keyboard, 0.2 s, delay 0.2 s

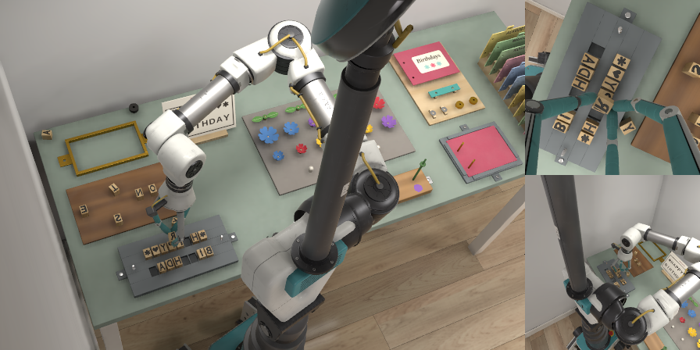R -51 1503 710, -8 99 -11, -32 8 94, 16, tips 0 -31 201, 6 3 200, -6 3 200. Base. Camera 1572, 10 86 50, 99 -11 0

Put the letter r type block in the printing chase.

> d4 f10 s3 x15
